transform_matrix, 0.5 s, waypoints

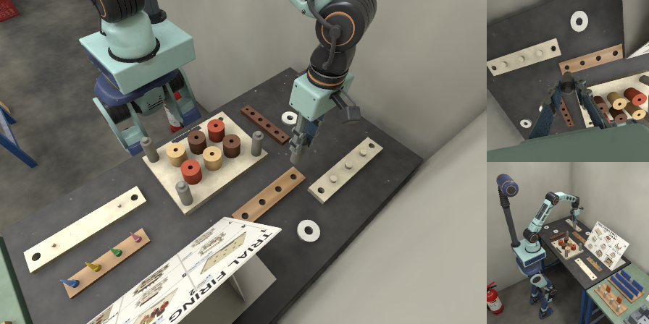R 595 103 166, 1 0 -100, -8 -100 0, 29. Base. Camera 751 -252 628, -38 39 -84, 69 73 3
matrix: 0.997 -0.081 0.009 0.595 -0.081 -0.997 0.002 0.103 0.008 -0.003 -1.000 0.166; gripper: 0.029
base: 0.000 0.000 0.000

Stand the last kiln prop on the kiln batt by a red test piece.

matrix: 0.997 -0.072 -0.001 0.496 -0.072 -0.997 0.001 0.100 -0.001 -0.001 -1.000 0.222; gripper: 0.000
